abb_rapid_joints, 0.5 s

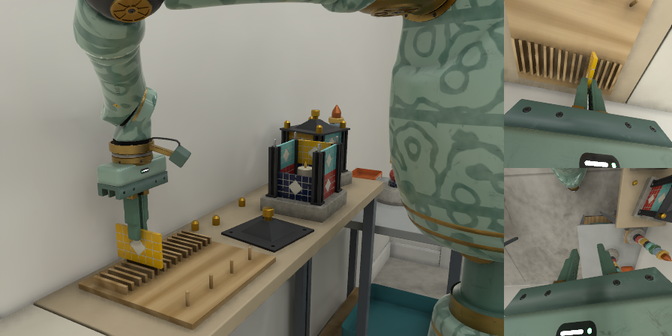R joints 104 74 -82 119 -126 132 -129, 361 -347 372, 1 0 -100, 78 62 1, 34. L joints 84 82 -115 103 -118 68 -147, 335 478 84, 0 -1 -100, -47 88 0, 5. Torso joints 452. Base. Camera -383 701 379, 82 -51 -25, -53 -85 0
T_ROB_R: MoveAbsJ [104.1,73.5,-81.7,119.3,-126.2,131.8,-129.3], vmax, fine, tool0;
T_ROB_R: g_MoveTo 34.4;
T_ROB_L: MoveAbsJ [84.4,82.4,-115.1,102.5,-117.6,67.8,-147.4], vmax, fine, tool0;
T_ROB_L: g_MoveTo 4.8;
Set_torso [451.8];
Set_base [0.0,0.0,0.0];

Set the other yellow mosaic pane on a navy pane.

T_ROB_L: MoveAbsJ [90.5,80.7,-108.9,113.6,-123.1,84.0,-141.8], vmax, fine, tool0;
T_ROB_L: g_MoveTo 0.0;
Set_base [0.0,0.1,0.0];
